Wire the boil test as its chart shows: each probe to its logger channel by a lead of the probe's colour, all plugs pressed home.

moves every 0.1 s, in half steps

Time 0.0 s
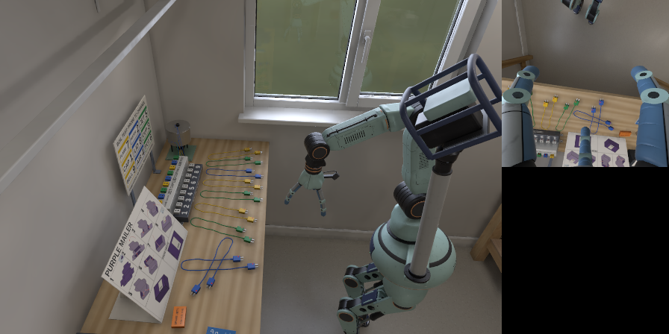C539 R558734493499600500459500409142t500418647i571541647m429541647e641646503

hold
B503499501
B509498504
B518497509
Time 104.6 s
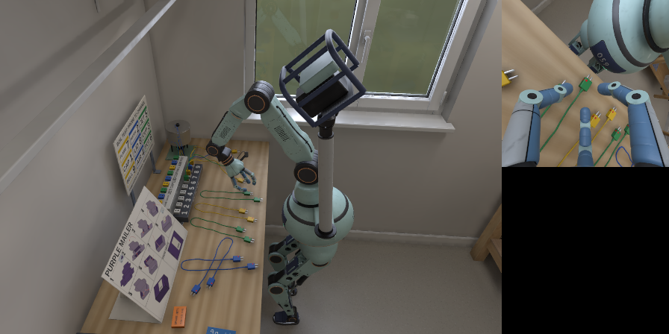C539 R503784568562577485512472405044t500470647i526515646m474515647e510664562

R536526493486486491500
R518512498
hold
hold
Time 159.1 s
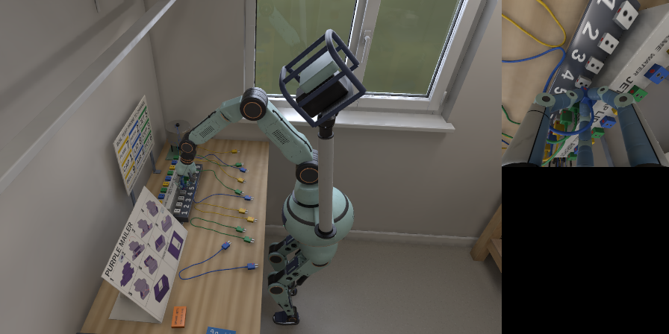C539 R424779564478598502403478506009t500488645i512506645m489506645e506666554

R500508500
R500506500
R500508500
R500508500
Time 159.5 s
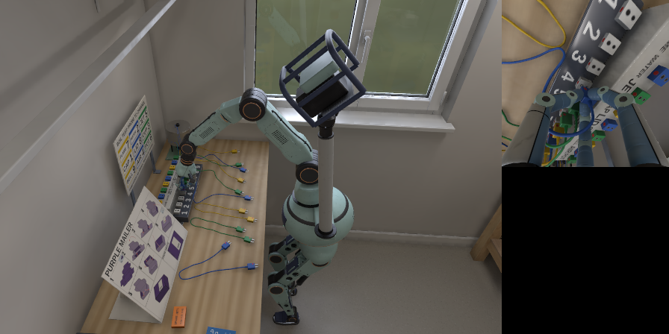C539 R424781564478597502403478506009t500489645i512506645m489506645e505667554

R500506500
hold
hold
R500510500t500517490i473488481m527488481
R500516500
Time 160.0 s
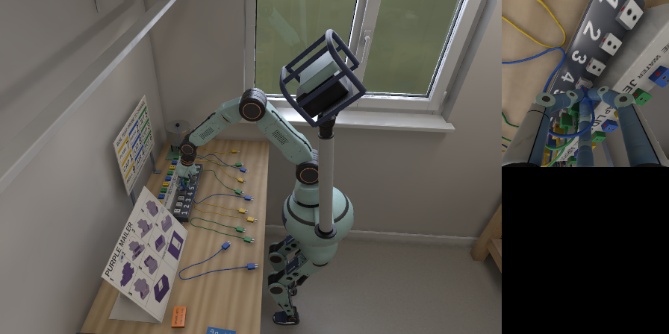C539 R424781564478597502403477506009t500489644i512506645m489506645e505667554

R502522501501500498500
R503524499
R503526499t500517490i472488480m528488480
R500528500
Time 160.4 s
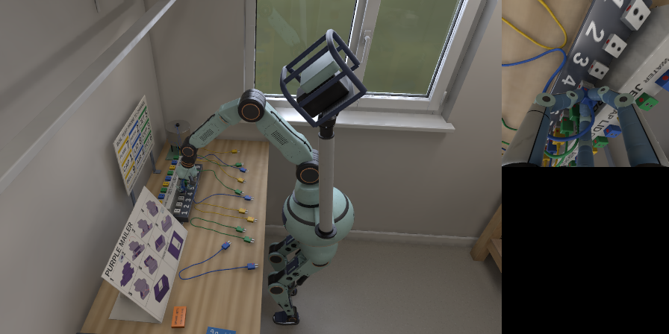C539 R424784563478597502403478506008t500490644i511507645m489506645e504668554

R500522500t500518489i474485481m526485481
hold
hold
R500510500
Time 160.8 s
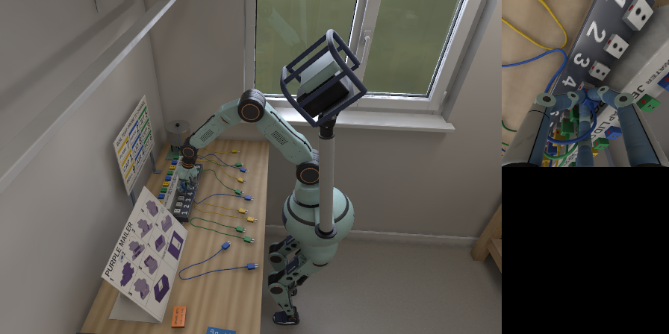C539 R424785563478597502403477506006t500491643i511506645m489505645e504668554

R498500499
R498496499
R498492499
hold
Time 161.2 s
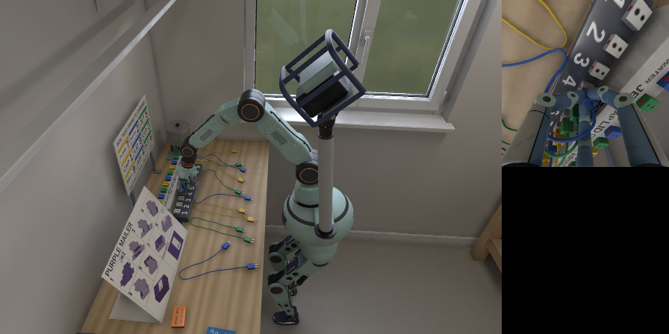C539 R424784563479598502403478506007t500491643i512505645m489505645e504668554

R500494500
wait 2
R500498500t500513493i478489485m522489485
R500502500t500512494i479490487m521490487
R500504500t500506496i486493491m514494491
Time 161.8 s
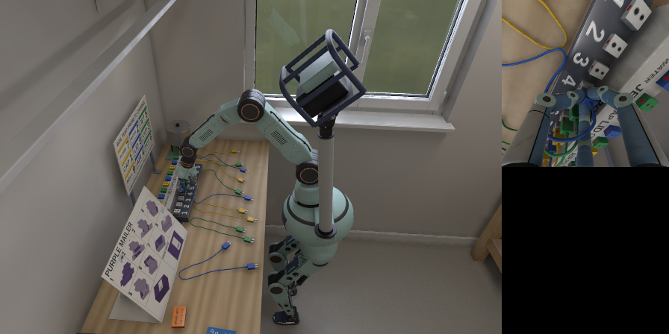C539 R424784563478598502403478506007t500490644i512505645m489505645e504668554

Rt500496501i498500498m502501498
Rt500488503i507505501m493506501
Rt500487503i508506501m491507501
Rt500489502i508507502m491507502
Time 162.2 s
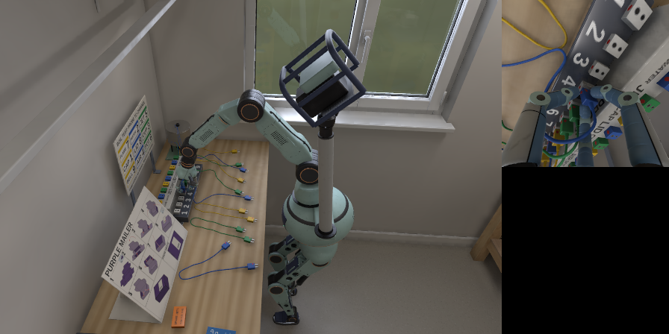C539 R424784563478598502403478506024t500479646i518510646m484510646e504668554

Rt500496500i505504501m493506501
Ri501501501m494504502
R500500500t500499500i501500500m493504501
R502490501
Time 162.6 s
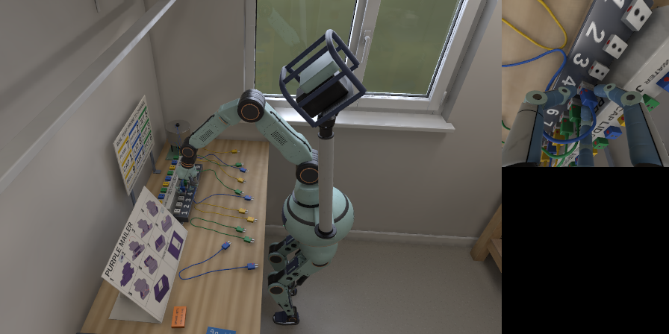C539 R424784563478598503403478506032t500476646i521512647m479514646e504668554

R502478501t500493501i506503500m488505501
R503454499t500494500
R504430495m497501500
R508406488500496500500m502499500
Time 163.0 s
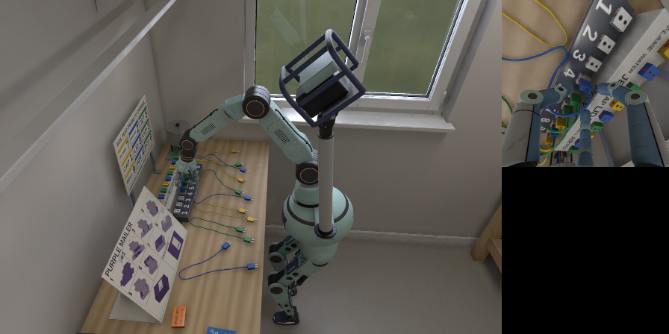C539 R425772563478598502403478505047t500470646i526515647m470517647e509664553

R514396477499492497500
R536414462499476491500m503498499
R560446449498458487500
R581478437496442482500m501499500
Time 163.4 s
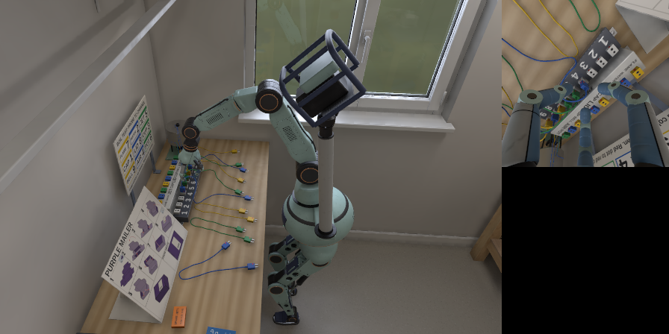C539 R435756554484599498403484483044t500470646i526515647m474515646e520656550

R596504425491430476500
R600526425488424473500
R599540426484422471500
R597546428480422472500
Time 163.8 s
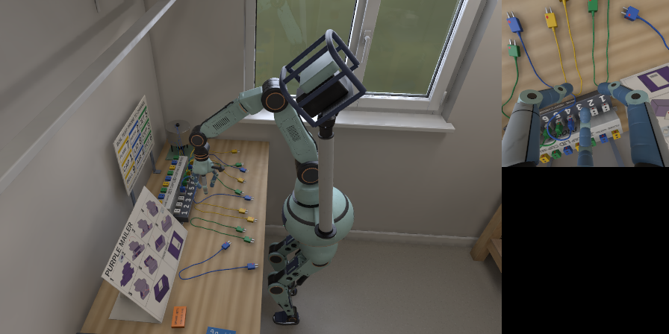C539 R457762538507599487425497434044t500470646i526515647m474515647e525653548

R595550427476422471500
R594552429473424469500
R594552429468426470500
R592552430464428471500
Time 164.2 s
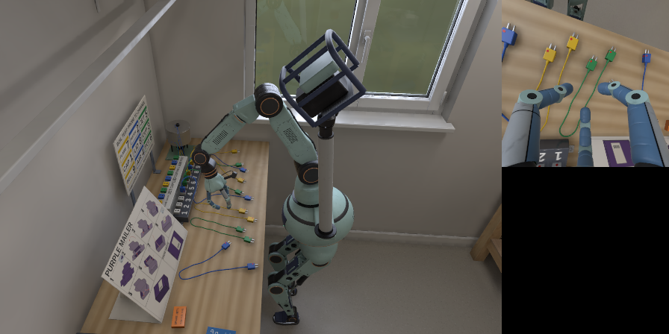C539 R478773522537591480470492405044t500470646i526515647m474515647e519657544

R589552431462432470500
R584556436462440470500
R577560442465450473500
R557548456477466481500
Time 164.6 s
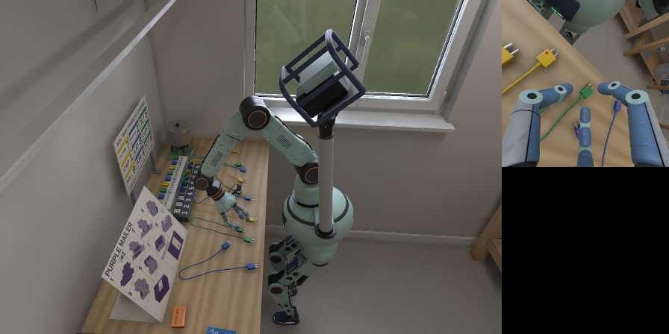C539 R496784509563575480507469405044t500470646i526515647m474515647e507666537

R534530474488484492500
R519516488495494496500
hold
hold
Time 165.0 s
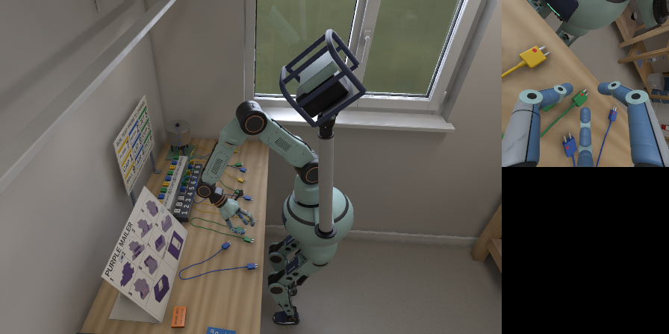C539 R499787507566573481511466407044t500470646i526515647m474515647e503669533

hold
R503506491498502499500
R507516481497504501500
R512528470497504501500
R516534465498504499500
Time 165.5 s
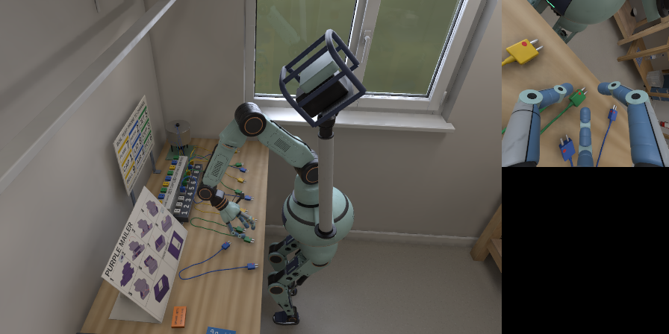C539 R501790503565573479509465407044t500470646i526515647m474515647e502671532

R513536475498504499500
R506534487
R503524497
R501514498t500504501i495497500m505497500
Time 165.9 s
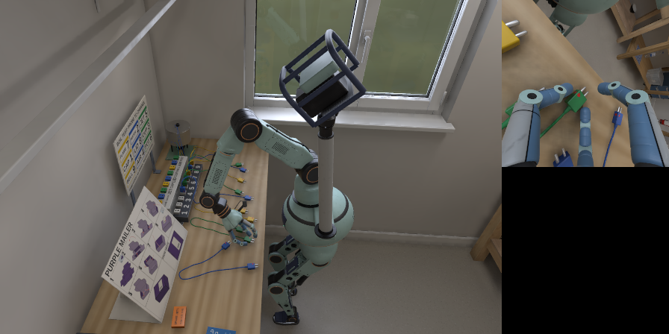C539 R502797499565572477507464407044t500470646i526515647m474515647e499675529

R498510499t500504501
R496510499t500503501i495497500m505497500
Rt500501500i496498499m503497499
R498506499t500505498i490494496m509494496
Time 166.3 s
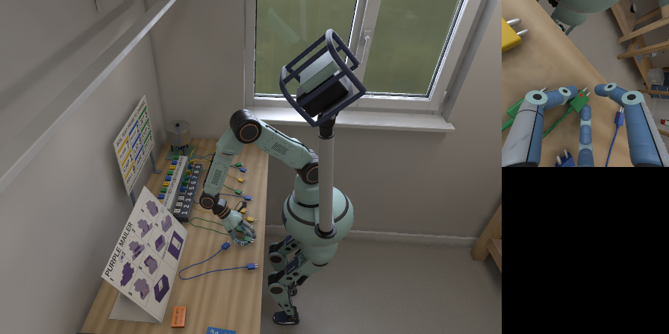C539 R502798499565572477507464407031t500478645i521512647m480513647e498676529

Rt500509497i485491493m514491493
Rt500505499i490495496m510494496
Ri496498498m506494497
Ri501501501m503492498
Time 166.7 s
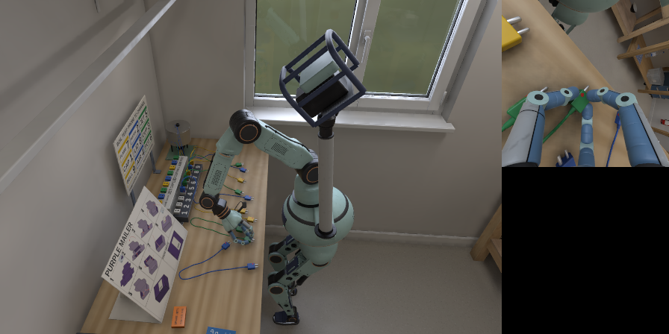C539 R502798499565573477507464407017t500481645i509505642m485513645e498676529

Rt500507497i497498498m508489495
Rt500509496i495497497m510488493
Rt500510496i493496497m512487493
R498500499i496498498
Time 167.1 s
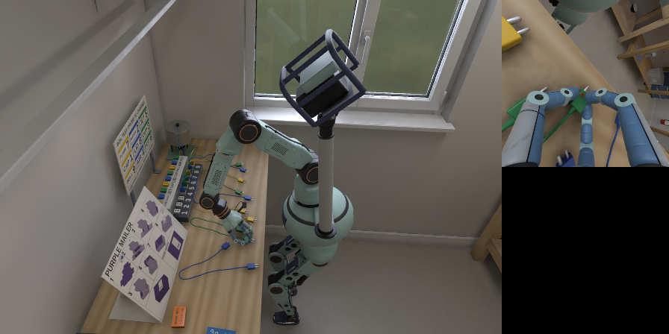C539 R502799499565573477507464407014t500481644i506503640m485512645e498676529

hold
hold
Rt500509497i501501501m508487494
Rt500507497i503502502m506487495
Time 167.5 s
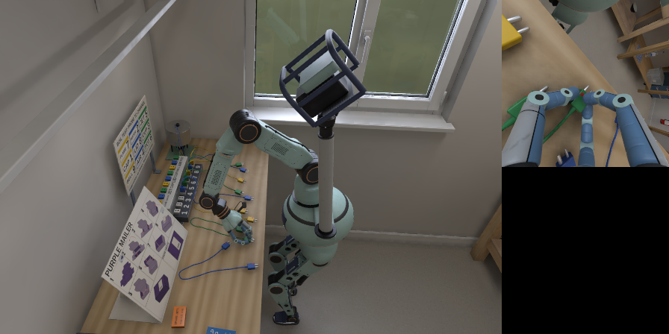C539 R502798499565573477507464407012t500481645i504502639m486512645e498676529

Rt500503499i507504504m501490498
Rt500505498i505503503m502489497
Rt500507497i502501501m505488495
Rt500508497i498498499m509488494
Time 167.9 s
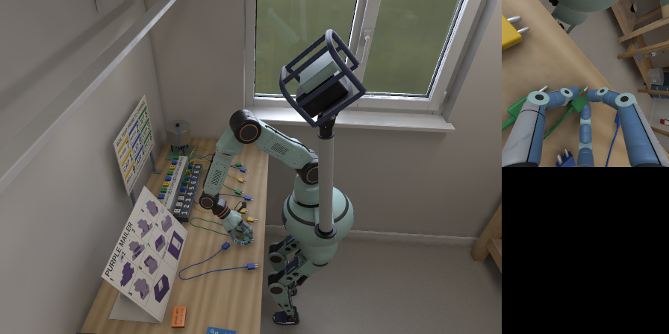C539 R502798499565573477507464407018t500481645i509506642m482511646e498676529

Rt500510496i495497497m513487492
R500496500i495497497
R500488500t500508497i498499499m511488494
R497470503502504501500t500505498i505503503m505491497
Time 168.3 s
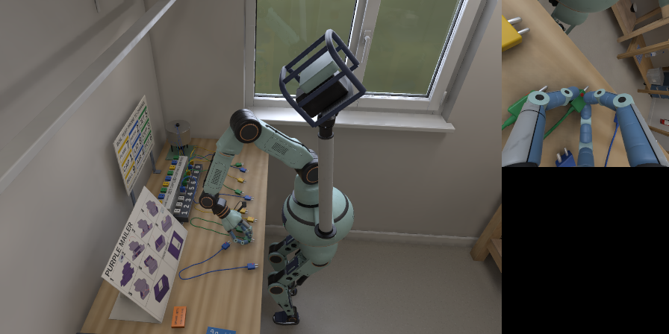C539 R502797499565573477507464407014t500481645i505503640m483511646e499675529

R488454511505510504500t500504499i507504505m502492498
R469446529513526506500i506504503
R447444549519542511500
R431448565523554512500t500506498i500500499m505493497
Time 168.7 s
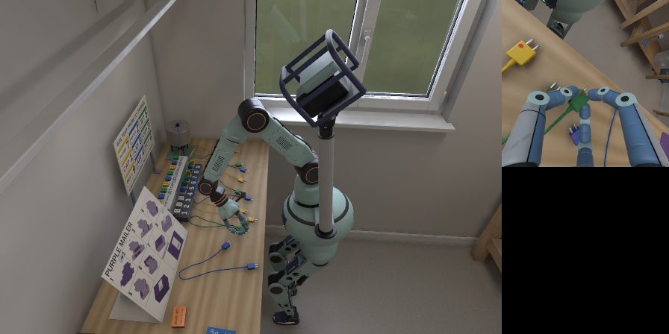C539 R497788504558577473495470405020t500479646i511506643m481510647e507666536

R421450574527564514500t500507497i498499499m508492496
R419452576527566514500t500508496i496498498m509492495
R417452575526568515500t500509496i495497498m511491494
R418454573523566514500t500510495i495497497m512489493
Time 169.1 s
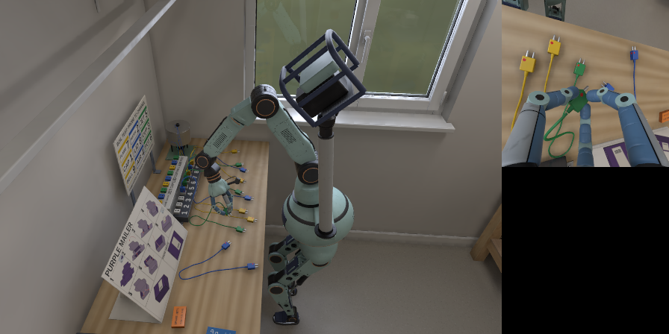C539 R477776521531589466448486416017t500480645i508505642m482511646e517658546

R417452575521564514500t500511495i495497497m513487492
R417452575518564515500
R415454574516564514500
R416456572515556512500
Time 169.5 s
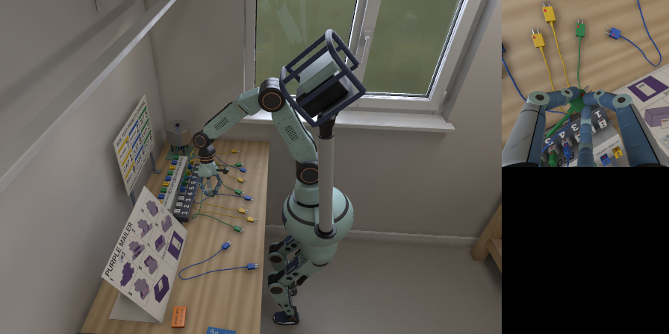C539 R458765538506595469415488449013t500481645i504502639m483511646e523654551

R413460569519546511500
R404468562532522505500
R399478554546498497500
R393490546560482491500
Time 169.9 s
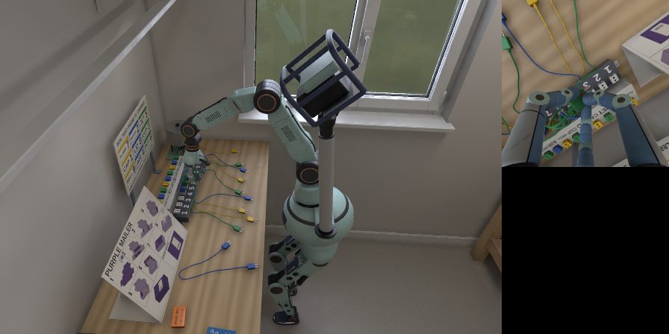C539 R438758552498600490407495463013t500481645i503502639m484511646e516658551

R393496539570476488500
R397498536576480488500
R402502532579486493500
R413520519570490499500i501500500m511485492
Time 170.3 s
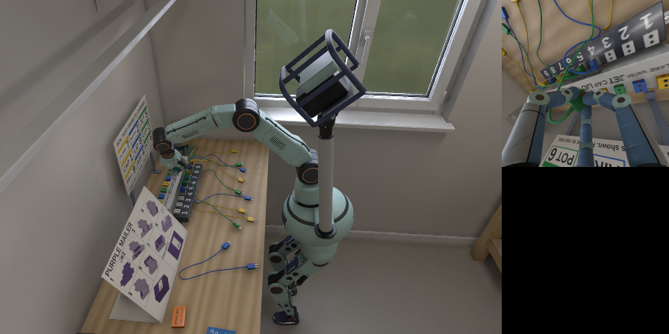C539 R418757561504594535413520456013t500481645i503502639m484511646e496676543

R427538504555494500500
R451550496534496499500
R474554491
R488540492506498500500t501509496i502501502m508487494
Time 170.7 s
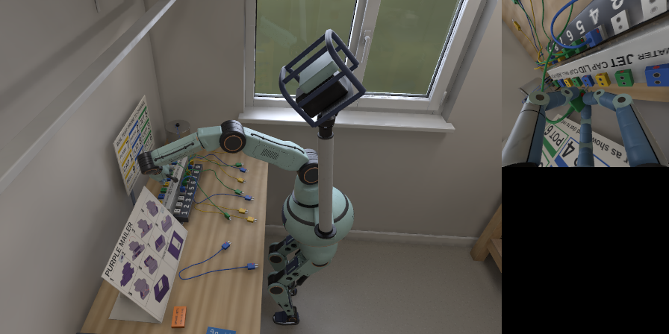C539 R404766563504577563414535463013t500481645i504502639m484511646e485694536

R497520497t501508497i504502503m506488495
R501510498t501504499i508505505m502492498
hold
Rm503493498
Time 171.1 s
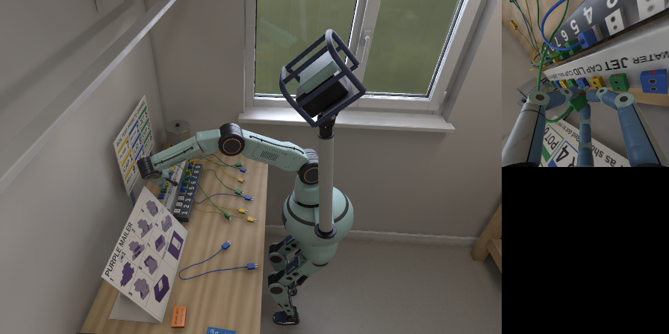C539 R404768563503576564414535463019t500480646i510506643m482510647e484695535

hold
hold
hold
R498506499
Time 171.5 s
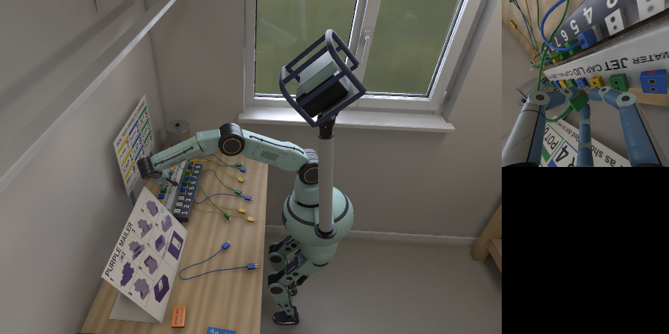C539 R404768563503576564414535463021t500480646i512507644m481510647e484695535

R497510497497502501500
R495510496497504501500
R495508496
R496508499500502500500m505495497
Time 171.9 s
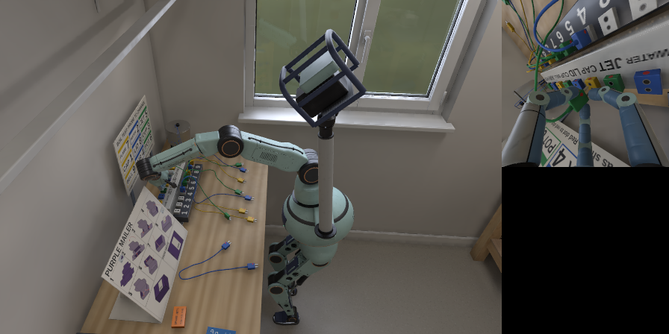C539 R403770562504577563413534464021t500480646i512507644m481510647e483698535

R500508500
R502508501
R500506500
R500506500
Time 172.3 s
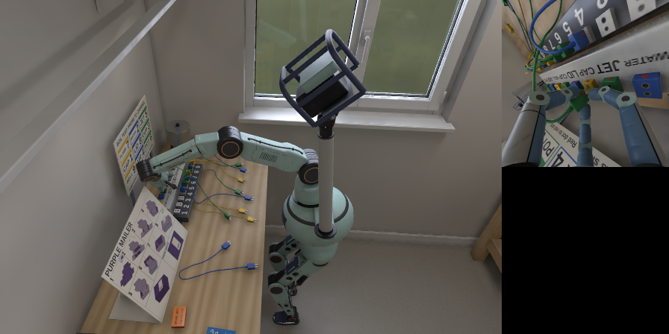C539 R403772562504577564413534464021t500480646i512507644m481510647e482699535

R500504500
R500504500496500501500
R499504497494500500500
R499504497491500501500
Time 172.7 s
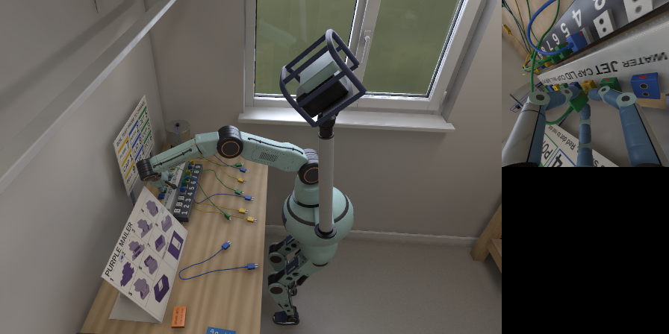C539 R403773562504579561413533463021t500480646i512507644m481510646e482698536

R499504497489500501500t500505497i499499499m506494497
Rt500507497i497498498m508493496
Rt500508496i495497497m510493495
Rt500509496i495497497m512492494
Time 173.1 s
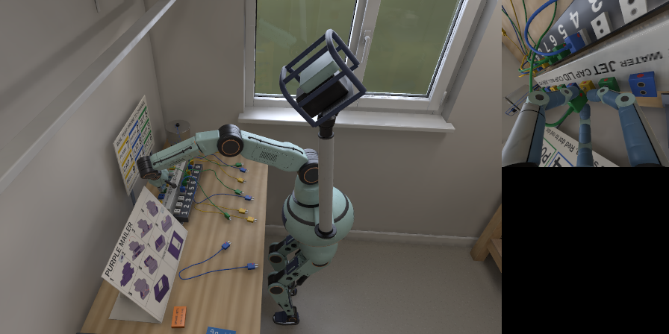C539 R403773561504581558413531462018t500480645i509505642m482510646e483697537

Rt500511495i495497497m513491493
Rt500511495i495497497m514489492
Ri497498498
R500504500t500512495i497498499m514488492
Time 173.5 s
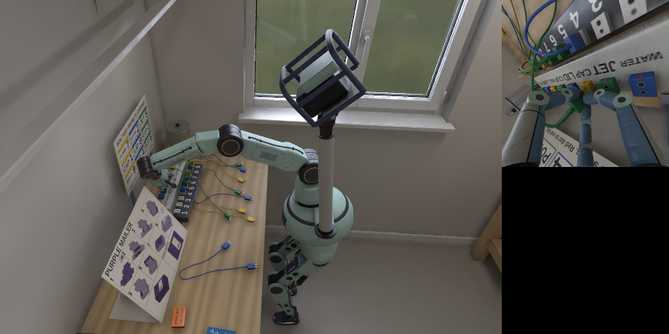C539 R403773561504581558413531462013t500481645i504502639m483511646e483697537

R500508500498500499500
R502512501
R499514502
R499510502
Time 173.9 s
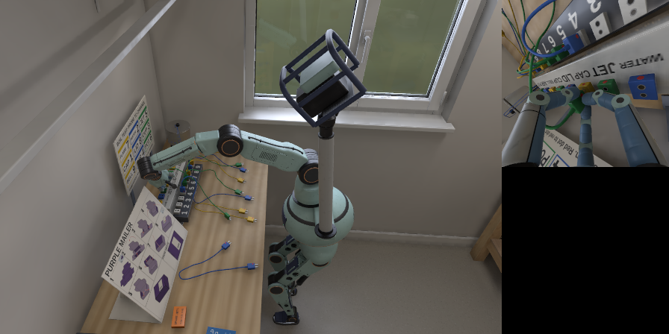C539 R403774562504582558413531462012t500482645i503501639m483511646e482698537

R500508500
hold
hold
R500504500t500513494i497499498m517485490
R500500500t500512494i496498497m516487491
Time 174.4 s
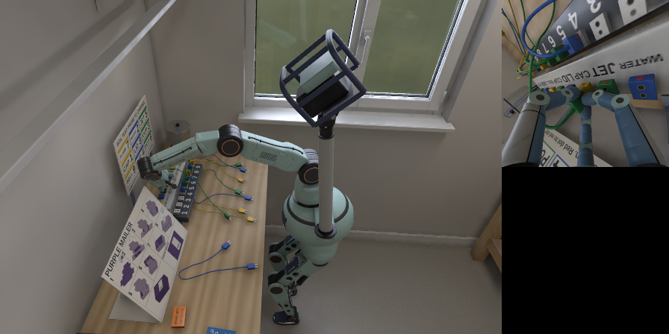C539 R403774561504582558413531462011t500482645i502501638m483511646e482698537

Rt500504498i499499499m506495497
Rt500499500i503501501m499500500
Rt500496500i506503502m497501500
Rt500495500i507504502m496502500
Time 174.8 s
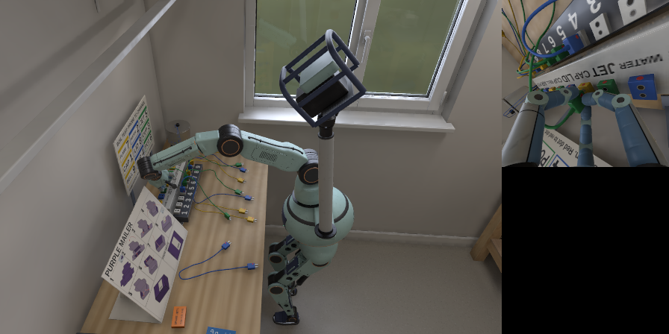C539 R403774561504582558413531462016t500479645i504502638m481513646e482698537

hold
Rt500499500
Rt500499501i510506505m499500500
R500498500497502501500t500496501i514508506m497501500
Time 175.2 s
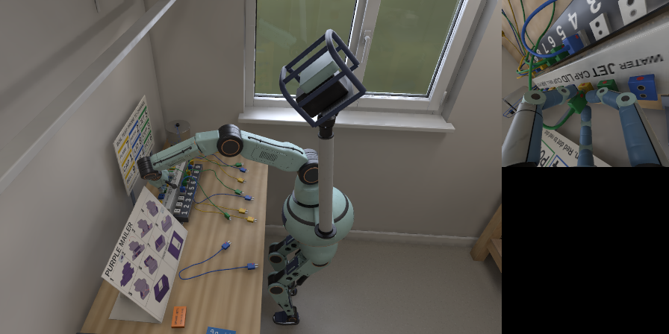C539 R403774561504582557413531462025t500476645i510506641m478514646e482698537

R499496504486510510500i514509506
R499494508474520521500t500495501i515509505m496501500
R504490514462528529500i515510504
R506490515455534533500t500499501i512508504m499500501
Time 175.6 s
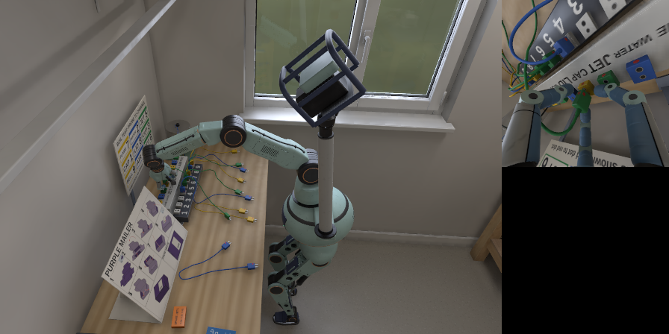C539 R403773563497592538404509472041t500471646i524514646m475515646e486690542

R508486513449536537500i511508503
R511488512447536537500t500503500i500500501m503498500
R509488510453532532500t500506498i491494497m507496497
R506490508461528527500t500512496i481488493m515491494
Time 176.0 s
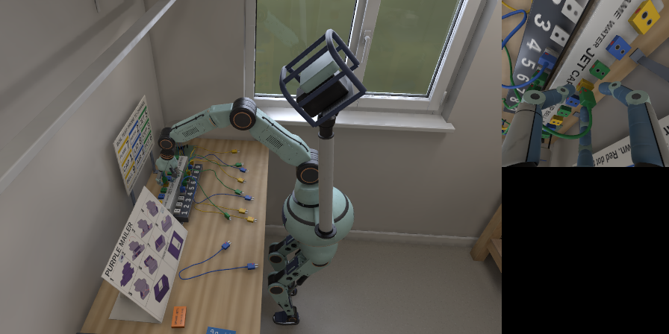C539 R404770564479597507402479500036t500475646i525514646m479512646e496676552

R502494505478516516500t500504500i494496499m503498500
R501498503492506506500i498499501
R500500500497500501500t500503500i497498500m503498500
R500500500t500502501i499500501m501499501
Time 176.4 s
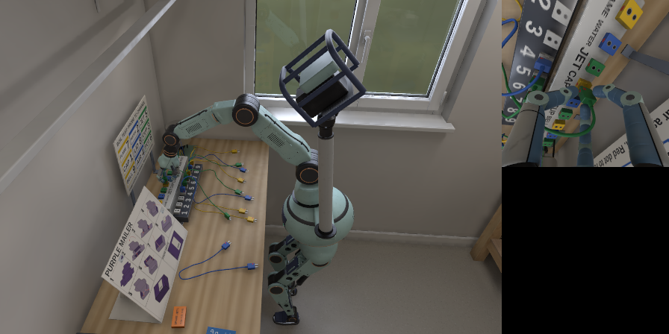C539 R404770565474597501404474506023t500480645i517510645m483509645e499673554

Rt500510501i491495501m508495501
Rt500504499i495497498m505497498
Rt500503501i498499501m502499501
Rt500502499i498499499m502499499
